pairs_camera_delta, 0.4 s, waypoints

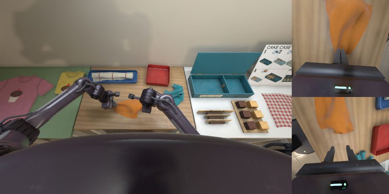R 11 53 697, 0 24 97, 17 -96 23, 38. L -215 56 788, 22 40 89, 0 91 -41, 2. Base. Head 0 62. Camera 756, 0 -47 -88

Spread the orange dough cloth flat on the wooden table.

R: position x=+1 y=+0 z=+0 | L: position x=-13 y=+0 z=-1 rotation rx=-2.3 ry=+12.0 rz=-5.7 grip=-1 | base forward=+0 left=+0 turn_left=+0.0 | head pan=+0.0 tilt=-0.1
